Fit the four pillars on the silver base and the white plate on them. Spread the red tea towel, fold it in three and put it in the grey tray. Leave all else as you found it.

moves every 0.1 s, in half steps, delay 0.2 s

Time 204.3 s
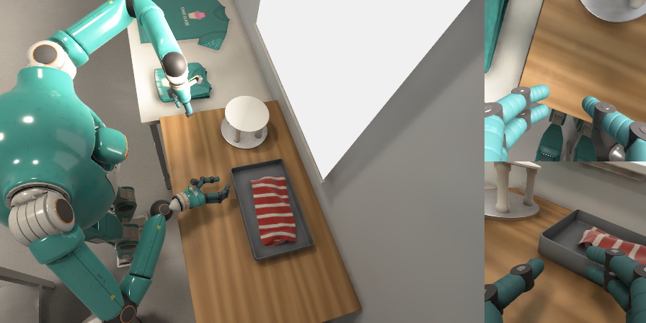C560 R505752365580526554560467427044t500469646i512530646m488530647e439736261 L470721425506599510554505416034t500527645i512475647m488475647e427662484

R478494485498522502500
R478496485500524502500
R480494488500524502500e482528529
R482496488500520502500i500501500
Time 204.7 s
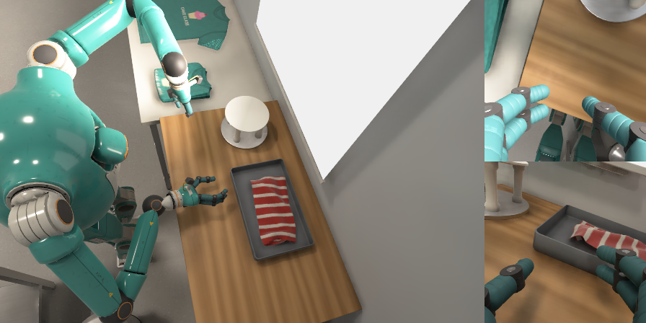C560 R501751362586527542550467420068t500457646i512541647m488542647e434741264 L470721425506599510554505416034t500527645i512475647m488475647e427662484

R487496491500514502500
R493500496500508502500
hold
R500500500
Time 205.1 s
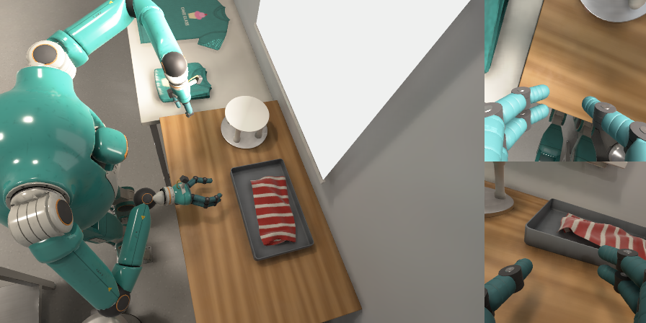C560 R498750359591529529538468413069t500456646i512543646m488543647e431746270 L470721425506599510554505416034t500527645i512475647m488475647e427662484

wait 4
R500500502
hold
hold
hold
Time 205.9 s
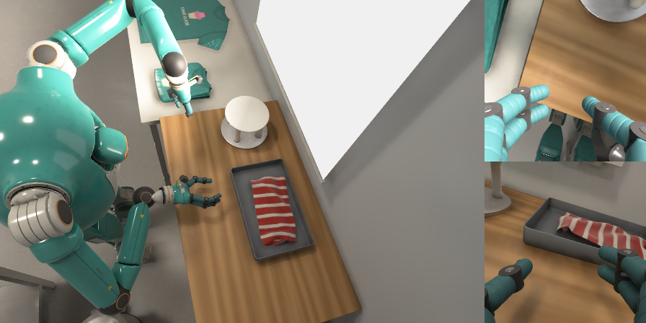C560 R497750359591529528537468413069t500456646i512543646m488543647e430747270 L470721425506599510554505416034t500527645i512475647m488475647e427662484

hold
hold
hold
hold
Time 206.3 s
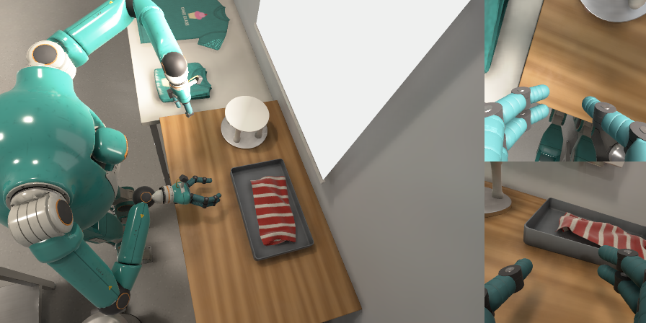C560 R497750359591529528537468413069t500456646i512543646m488543647e430747271 L470721425506599510554505416034t500527645i512475647m488475647e427662484

hold
hold
hold
hold
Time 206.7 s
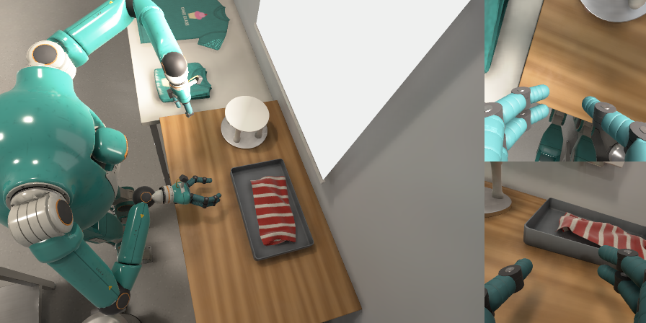C560 R497750359591529528537468413069t500456646i512543646m488543647e430747271 L470721425506599510554505416034t500527645i512475647m488475647e427662484

done
